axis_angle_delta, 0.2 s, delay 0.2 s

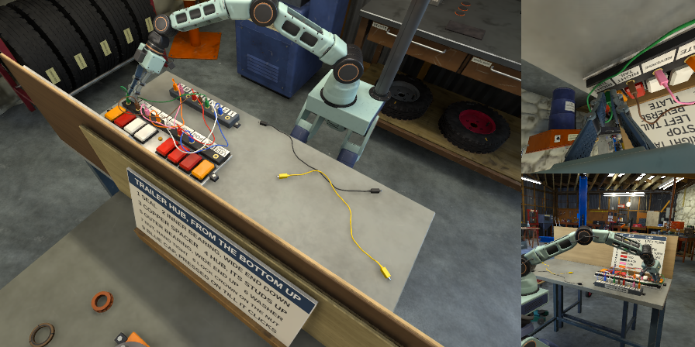R 532 -631 63, 66 -20 -73, 29 96 0, 12. Base. Camera 1034 275 836, -50 -31 -81, -56 83 3

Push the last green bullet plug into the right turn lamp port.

position: -0.3 0.4 -3.3; rotation: 0.55 0.84 0.06 4.1; gripper: 0.0
base: 0.0 0.0 0.0
